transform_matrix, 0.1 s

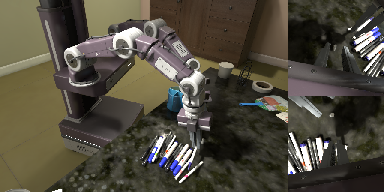R 609 -287 60, 20 0 -98, 97 -12 20, 8. L 613 -190 68, 37 -64 -67, -87 -50 0, 30. Camera 601 -834 633, -29 77 -57, 93 36 0
right matrix: 0.113 0.973 0.203 0.609 0.993 -0.116 0.000 -0.287 0.024 0.201 -0.979 0.060; gripper: 0.008
left matrix: 0.336 -0.866 0.369 0.613 -0.579 -0.499 -0.644 -0.190 0.742 0.003 -0.670 0.068; gripper: 0.030

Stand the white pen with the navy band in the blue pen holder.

right matrix: -0.045 0.973 0.226 0.599 0.998 0.033 0.055 -0.283 0.047 0.228 -0.972 0.067; gripper: 0.007
left matrix: 0.335 -0.865 0.373 0.615 -0.576 -0.502 -0.645 -0.191 0.745 0.001 -0.667 0.066
